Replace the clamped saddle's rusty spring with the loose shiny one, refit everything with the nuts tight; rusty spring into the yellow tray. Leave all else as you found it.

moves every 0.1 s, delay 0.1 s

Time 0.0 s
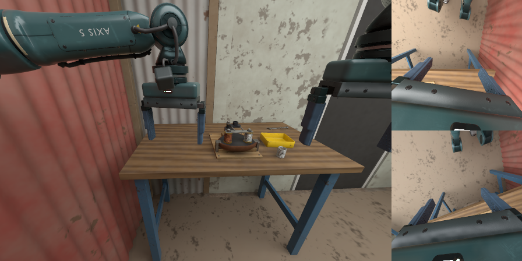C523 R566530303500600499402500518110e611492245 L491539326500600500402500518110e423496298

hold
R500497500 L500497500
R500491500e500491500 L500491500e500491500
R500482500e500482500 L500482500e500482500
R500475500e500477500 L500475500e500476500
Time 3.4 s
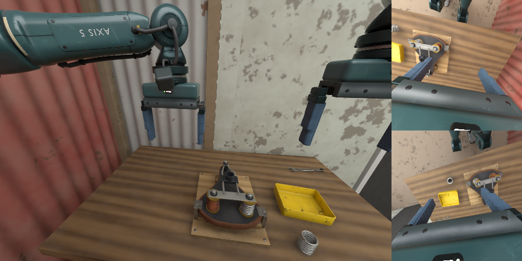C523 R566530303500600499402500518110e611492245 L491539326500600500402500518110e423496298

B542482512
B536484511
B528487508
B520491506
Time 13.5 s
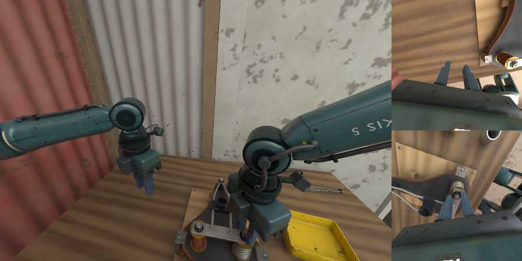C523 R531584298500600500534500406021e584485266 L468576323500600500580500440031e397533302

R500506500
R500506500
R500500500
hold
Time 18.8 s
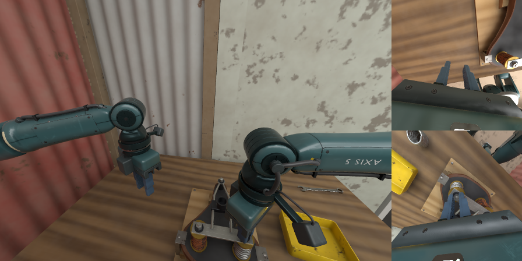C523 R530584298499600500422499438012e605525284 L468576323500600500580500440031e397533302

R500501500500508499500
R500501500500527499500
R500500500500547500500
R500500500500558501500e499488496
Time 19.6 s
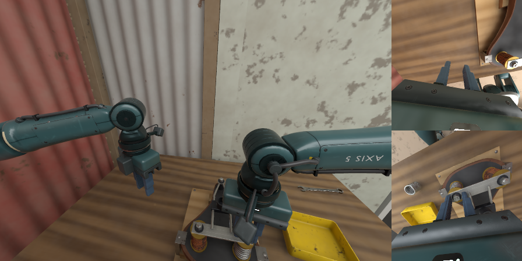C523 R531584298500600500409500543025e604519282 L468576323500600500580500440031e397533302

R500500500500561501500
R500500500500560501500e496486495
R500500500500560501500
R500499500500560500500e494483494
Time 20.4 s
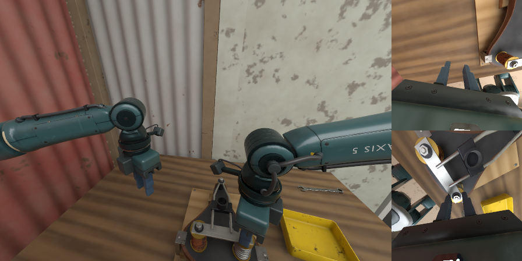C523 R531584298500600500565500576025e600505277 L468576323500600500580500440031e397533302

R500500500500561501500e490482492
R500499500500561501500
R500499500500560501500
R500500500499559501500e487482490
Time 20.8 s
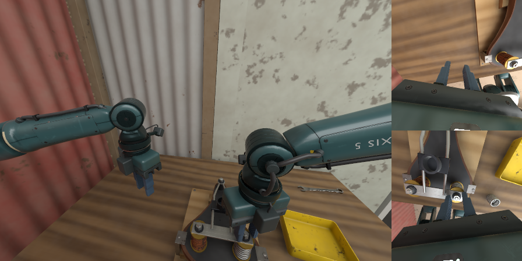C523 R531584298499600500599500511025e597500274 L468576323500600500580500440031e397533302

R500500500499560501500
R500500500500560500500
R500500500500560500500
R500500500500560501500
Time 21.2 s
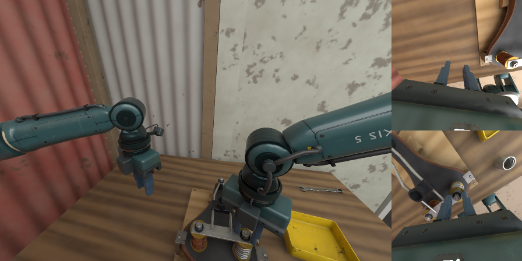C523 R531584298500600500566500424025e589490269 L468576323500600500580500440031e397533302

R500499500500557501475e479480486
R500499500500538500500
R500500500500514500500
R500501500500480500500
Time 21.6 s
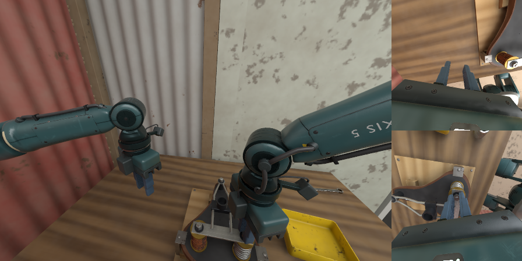C523 R531584298500600500516500401013e583485265 L468576323500600500580500440031e397533302

R500501500500454500500
R500501500500442499500
R500501500500439499500
R500501500500438499500
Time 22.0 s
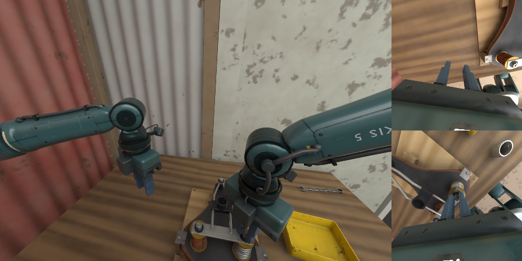C523 R531584298500600500571500429012e589490269 L468576323500600500580500440031e397533302

R500501500500438499500
R500501500500438499500
R500501500500439499500e511518510
R500501500500438499500
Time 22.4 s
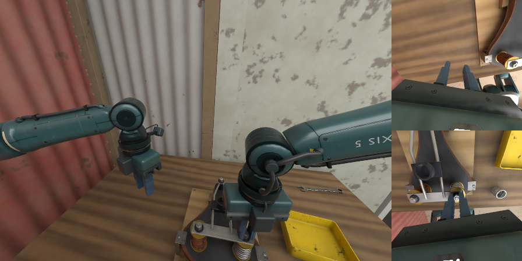C523 R531584298500600500598500520012e597500275 L468576323500600500580500440031e397533302

R500501500500439499500
R500501500500439499500
R500501500500438499500e507517507
R500501500500438499500
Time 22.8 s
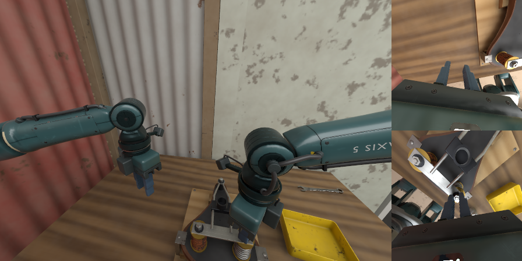C523 R531583298500600500548500588012e601508278 L468576323500600500580500440031e397533302

R501501500500438499500
R501501500500439499500e505515506
R501502500500439499500
R500502500500439499500
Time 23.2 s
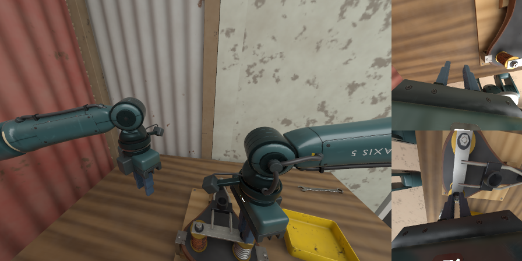C523 R531583298499600500463500593012e603514280 L468576323500600500580500440031e397533302

R500502500500440499500e502513505
R500502500500439499500
R500502500500439499500
R500502500500438499500e502513505
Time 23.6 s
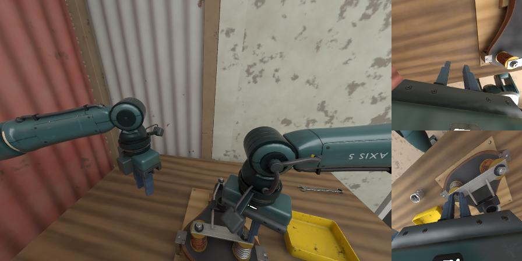C523 R531583298500600500409499541012e604518282 L468576323500600500580500440031e397533302

R500502500500439499500
R500502500500439499500
R500502500500443499500e501512504
R500502500500464499500
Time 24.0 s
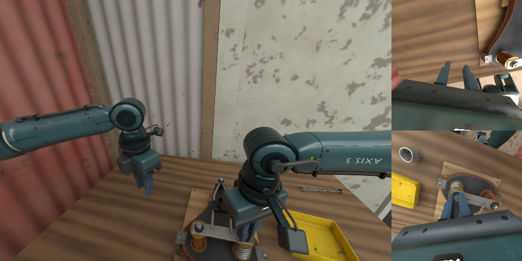C523 R531583298499600500414500449012e605525284 L468576323500600500580500440031e397533302

R500502500500486499500
hold
hold
R500500500500500500500
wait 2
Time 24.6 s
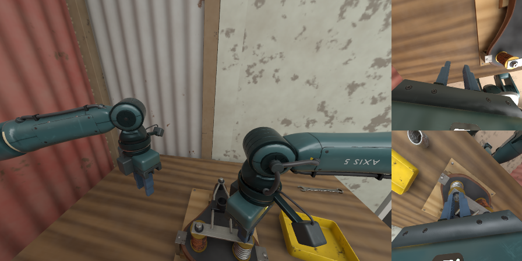C523 R531583298500600500421500438012e605525284 L468576323500600500580500440031e397533302

hold
R500501500500502500513
R500502500500507500500
R500502500500527500500
R500501500500547501500
R500499500500558501500e499488496
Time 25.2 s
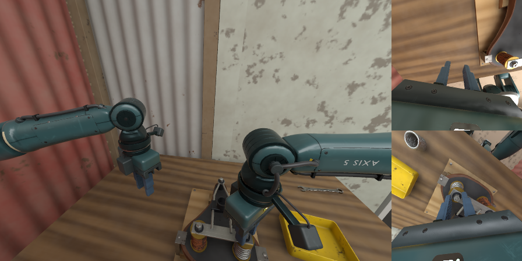C523 R531584298500600500408500460025e605524284 L468576323500600500580500440031e397533302

R500499500500560501500
R500499501500560501500e498485495
R500500500500560501500
R500500500500560501500
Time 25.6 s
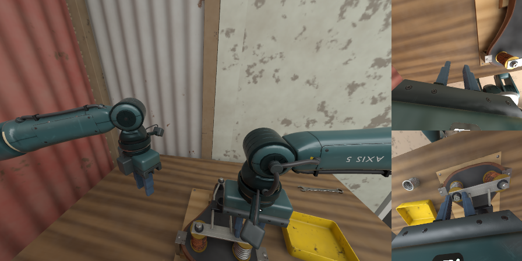C523 R531584298500600500410500543025e604518282 L468576323500600500580500440031e397533302

R500500500500560501500e497486495
R500500500500560501500
R500500500500561501500
R500500500500561501500e496486495
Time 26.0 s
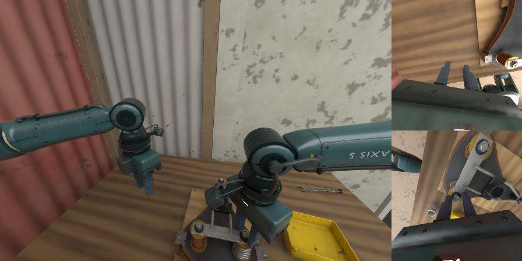C523 R531584298500600500474500596025e603513280 L468576323500600500580500440031e397533302

R500500500500560501500
R500500500500560501500e494484493
R500500500500560501500
R500499500500560501500
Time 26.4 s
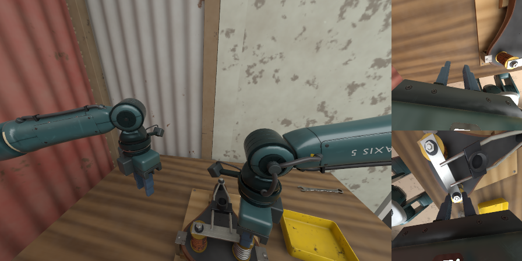C523 R531584298500600500556500583025e600507277 L468576323500600500580500440031e397533302

R500499500499560501500e491482493
R500500500499560501500
R500500500500561501500
R500500500500560500500
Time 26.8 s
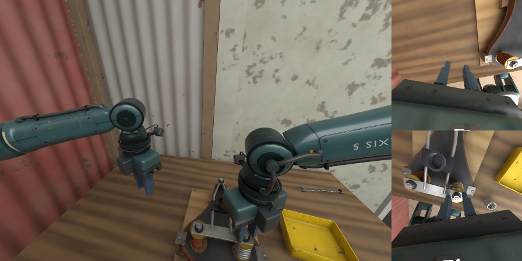C523 R531584298499600500599501511025e597500274 L468576323500600500580500440031e397533302

R500500500500560500500e485480489
R500500500500561501500
R500499499500560501500
R500499500500560501500
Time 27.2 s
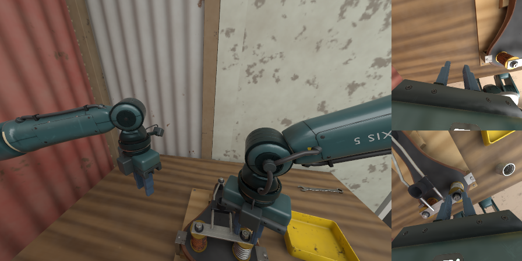C523 R531584298500600500580500440025e592493271 L468576323500600500580500440031e397533302

R500500500500556501475e479480488
R500500500500538500500
R500500500500514500500
R500500500500481500500
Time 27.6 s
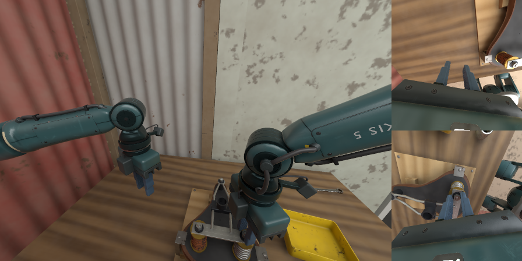C523 R531584298500600500516500401013e585486266 L468576323500600500580500440031e397533302

R500500500500454500500
R500500500500442499500
R500500500500440499500
R500500500500439499500
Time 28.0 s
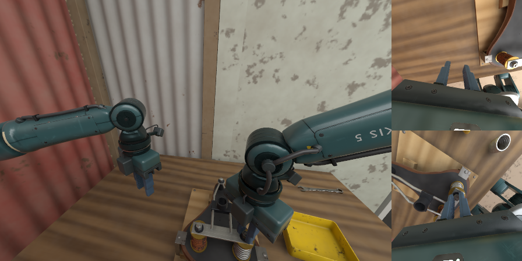C523 R531584298500600500563500422012e590491270 L468576323500600500580500440031e397533302

R500500500500439499500
R500501500500439499500
R500501500500439499500e510518509
R500501500500439499500
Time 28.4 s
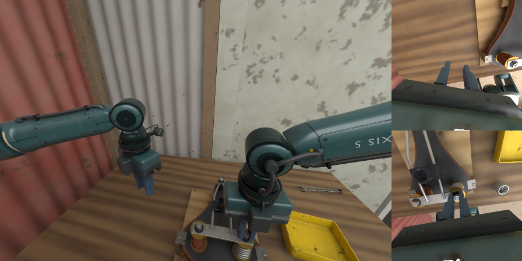C523 R531584298500600500600500509012e598502275 L468576323500600500580500440031e397533302

R500501500500439499500
R501501500500439499500e507516507
R501501500500439499500
R501501500500439499500
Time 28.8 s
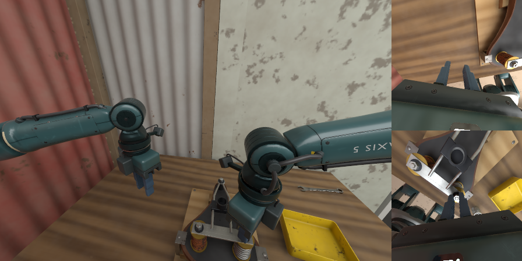C523 R531583298499600500557500582012e601509278 L468576323500600500580500440031e397533302

R501501500500439499500
R501501500500439499500e503513505
R501501500500440499500
R501501500500439498500
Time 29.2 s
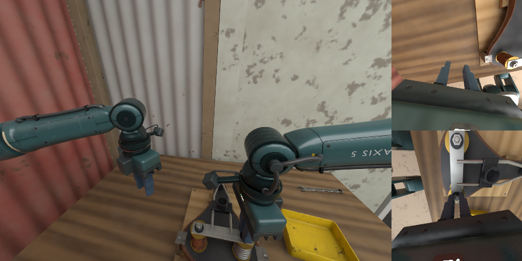C523 R531583298499600500484500599012e603514280 L468576323500600500580500440031e397533302

R501501500500439499500e502512505
R501501500500439499500
R500501500500440499500
R500501500500439499500
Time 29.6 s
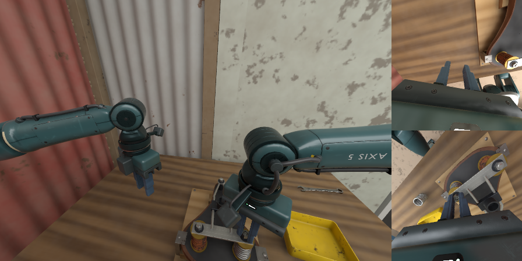C523 R531583298499600500409500542012e604521283 L468576323500600500580500440031e397533302

R500501500500439499500e501511504
R500501500500439499500
R500501500500442499500
R500502500500463500500
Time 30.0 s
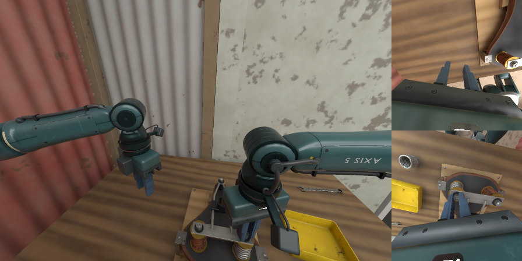C523 R531583298500600500409500458012e605526284 L468576323500600500580500440031e397533302

R500502500500485500500e500500500
hold
hold
R500500500500500500500
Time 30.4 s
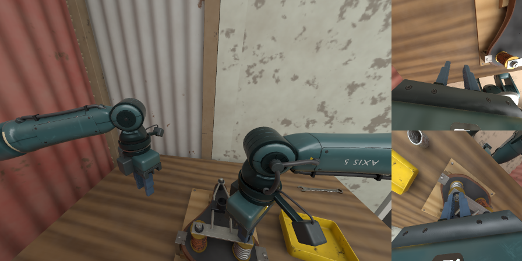C523 R531583298500600500422500438012e605526284 L468576323500600500580500440031e397533302

hold
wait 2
R500501500500502500513
R500501500500508500500
R500501500500527500500
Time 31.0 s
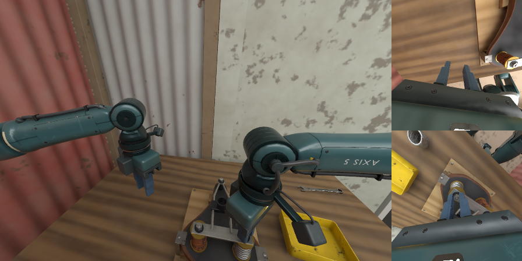C523 R531583298499600500419499441023e605526284 L468576323500600500580500440031e397533302

R500501500500547500500
R500500500500558500500e498488497
R500500500500561501500
R500499500500561501500
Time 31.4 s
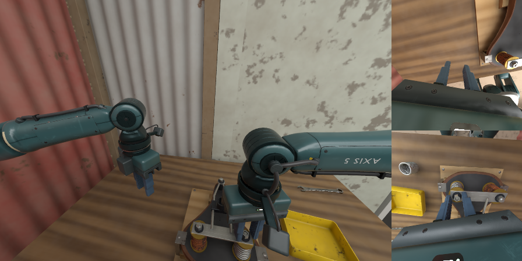C523 R531584298500600500401500512025e604522283 L468576323500600500580500440031e397533302

R500500500500560501500e498488496
R500500500500560500500
R500500500500561500500e497485495
R500500500500561501500
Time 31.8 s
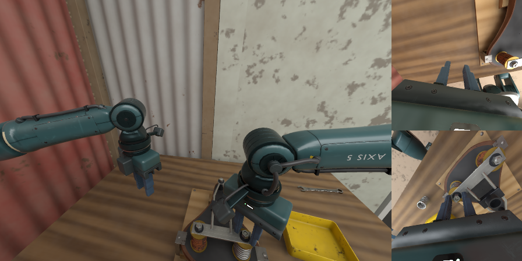C523 R531584298500600500436500577025e604518282 L468576323500600500580500440031e397533302

R500500500500560501500e497485494
R500500500500560501500
R500499500500560501500
R500500500500560501500e495485494
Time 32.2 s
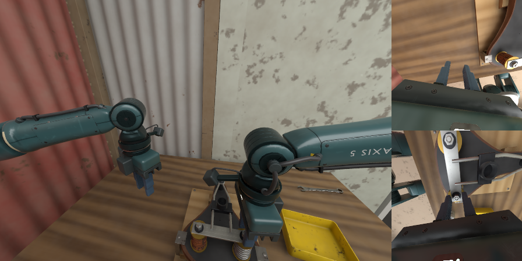C523 R531584298500600500517500599025e602512280 L468576323500600500580500440031e397533302

R500500500500560500500
R500500500500561500500
R500499500500561501500e492483492
R500500500500560501500
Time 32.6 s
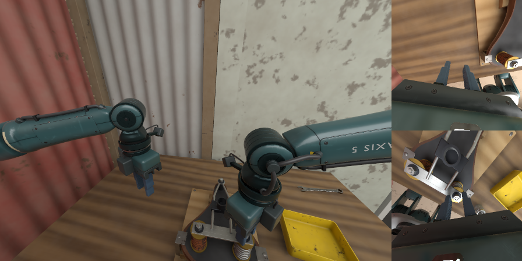C523 R531584298500600500591500542025e599504276 L468576323500600500580500440031e397533302

R500500500500560501500
R500500500500560501500e489481491
R500499500500560501500
R500499500500560500500
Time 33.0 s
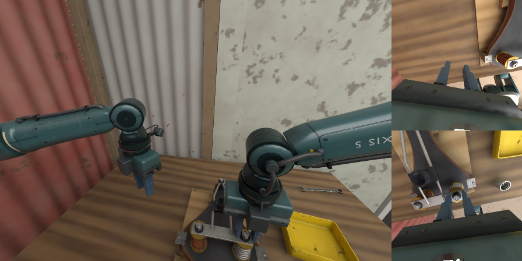C523 R531584298499600500595501468025e596499274 L468576323500600500580500440031e397533302

R500500500500560500500
R500500500500560501500e481480487
R500500500500556501475
R500499500500537501500
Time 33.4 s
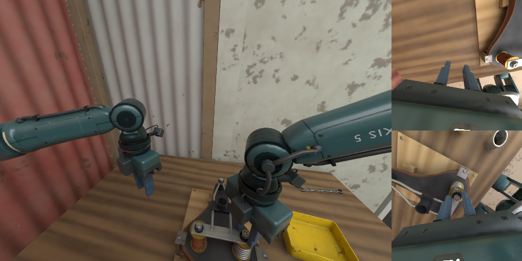C523 R531584298500600500529500404022e588488268 L468576323500600500580500440031e397533302

R500499500500513500500
R500500500500481500500
R500500500500454499500
R500500500500441499500
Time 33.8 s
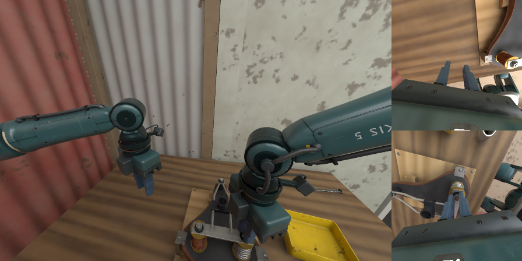C523 R531583298500600500545500411012e590490269 L468576323500600500580500440031e397533302

R500500500500439499500
R500500500500440499500
R500500500500439499500
R500501500500439499500e510517509
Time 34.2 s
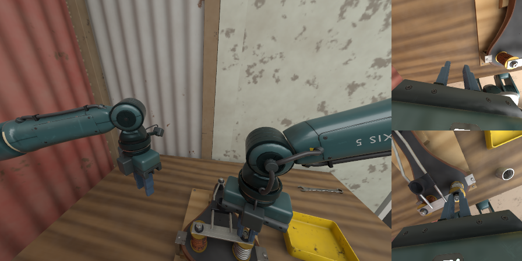C523 R531583298500600500597500477012e596499274 L468576323500600500580500440031e397533302

R500501500500439499500
R500501500500439499500
R501501500500439499500
R501501500500439499500e507516507
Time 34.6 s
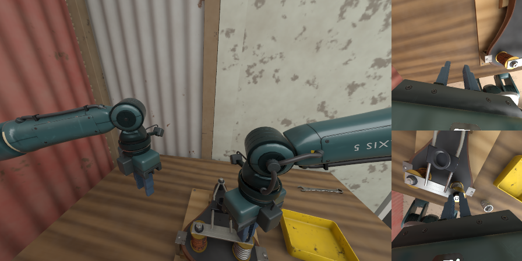C523 R531583298499600500580500560012e600507277 L468576323500600500580500440031e397533302

R501501500500439499500
R501501500500439499500
R501501500500439499500e504514506
R501501500500440499500
